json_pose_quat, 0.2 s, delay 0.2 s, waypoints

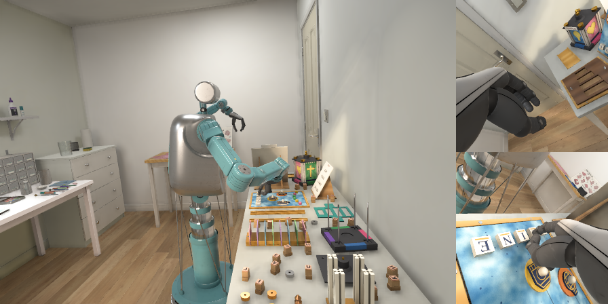R 340 -222 17, 0 4 -100, -18 98 4, 0, tips 33 78 95, 30 116 118, 5 40 64. L 359 399 334, 0 0 -100, -99 17 0, 20, tips 15 -29 124, 21 -64 125, 4 -64 125. Base. Camera -99 -1496 507, 19 97 -17, 98 -20 -8
{"right": {"position": [0.340, -0.222, 0.017], "rotation": [0.000, -0.090, 0.996, 0.020], "gripper": 0.000, "thumb": [0.033, 0.078, 0.095], "index": [0.030, 0.116, 0.118], "middle": [0.005, 0.040, 0.064]}, "left": {"position": [0.359, 0.399, 0.334], "rotation": [0.001, -0.643, 0.766, 0.002], "gripper": 0.020, "thumb": [0.015, -0.029, 0.124], "index": [0.021, -0.064, 0.125], "middle": [0.004, -0.064, 0.125]}, "base": [0.000, 0.000, 0.000]}

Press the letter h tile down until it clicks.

{"right": {"position": [0.336, -0.224, -0.006], "rotation": [0.000, -0.090, 0.996, -0.009], "index": [0.028, 0.109, 0.122], "middle": [0.005, 0.040, 0.065]}, "left": {"position": [0.360, 0.399, 0.333], "rotation": [0.000, -0.643, 0.766, 0.003], "thumb": [0.015, -0.028, 0.125], "index": [0.021, -0.065, 0.126], "middle": [0.004, -0.065, 0.125]}}
